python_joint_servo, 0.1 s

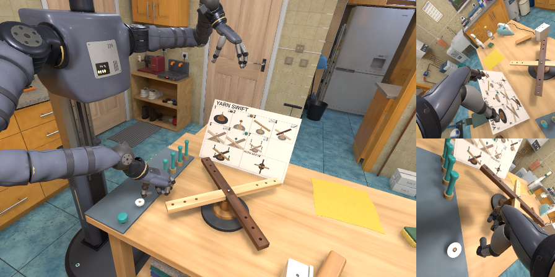R joints 44 53 -86 116 33 -38 28, 404 -119 74, 0 2 -100, 65 76 1, 26, tips 16 18 107, 16 75 107, 6 43 74, -10 40 66, -21 39 59. L joints 89 64 -57 122 76 -97 53, 477 262 479, 0 0 -100, -100 0 0, 96, tips 15 12 123, 21 -106 124, 4 -106 125, -13 -107 122, -28 -104 102. Torso joints 885. Base. Camera 752 -606 648, -31 81 -50, 91 40 8
right.servo_j([0.776, 0.925, -1.501, 2.020, 0.579, -0.672, 0.496])
right.gripper.move(0.026)
right.move_thumb(0.016, 0.018, 0.107)
right.move_index(0.016, 0.075, 0.107)
right.move_middle(0.006, 0.043, 0.074)
right.move_ring(-0.010, 0.040, 0.066)
right.move_little(-0.021, 0.039, 0.059)
left.servo_j([1.559, 1.110, -1.000, 2.137, 1.320, -1.688, 0.931])
left.gripper.move(0.096)
left.move_thumb(0.015, 0.012, 0.123)
left.move_index(0.021, -0.106, 0.124)
left.move_middle(0.004, -0.106, 0.125)
left.move_ring(-0.013, -0.107, 0.122)
left.move_little(-0.028, -0.104, 0.102)
torso.move(0.885)
base.move(0.000, 0.000, 0.000)

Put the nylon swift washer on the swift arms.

right.servo_j([0.655, 0.985, -1.494, 2.075, 0.434, -0.645, 0.548])
right.move_thumb(0.016, 0.019, 0.106)
right.move_index(0.016, 0.075, 0.108)
right.move_ring(-0.010, 0.040, 0.065)
right.move_little(-0.021, 0.039, 0.060)
left.servo_j([1.558, 1.110, -1.001, 2.136, 1.319, -1.688, 0.931])
